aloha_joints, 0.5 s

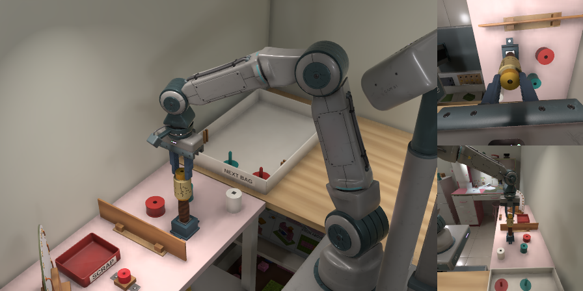R joints 15 16 30 104 -9 63 107, 509 76 207, 0 0 -100, 100 2 0, 31. Torso joints 431. Camera -249 966 1108, 48 -66 -58, -81 -58 -1
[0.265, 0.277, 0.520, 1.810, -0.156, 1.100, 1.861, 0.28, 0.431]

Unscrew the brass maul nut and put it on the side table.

[0.433, 0.310, 0.728, 1.810, -0.226, 1.113, 0.799, 0.00, 0.431]
